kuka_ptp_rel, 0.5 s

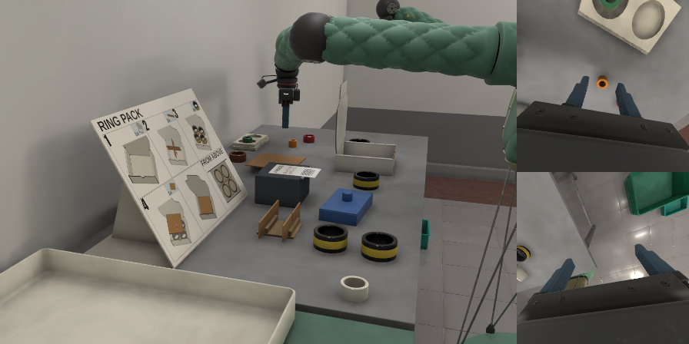R joints 47 75 -27 113 -92 113 -148, 626 -553 248, 0 0 -100, 0 -100 0, 110. L joints 95 15 -103 82 96 -78 86, 848 -93 85, 1 0 -100, 34 -94 0, 50. Torso joints 604. Base. Camera 200 1559 457, 39 -87 -29, -91 -41 1

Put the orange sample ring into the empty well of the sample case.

R: PTP_REL {A1 -0.37, A2 0.10, A3 -0.07, A4 0.08, A5 -0.14, A6 -0.39, A7 -0.04}
L: PTP_REL {A1 -0.85, A2 -0.36, A3 -0.33, A4 2.35, A5 -1.22, A6 0.92, A7 2.88}
SET_torso({t1 3.6})
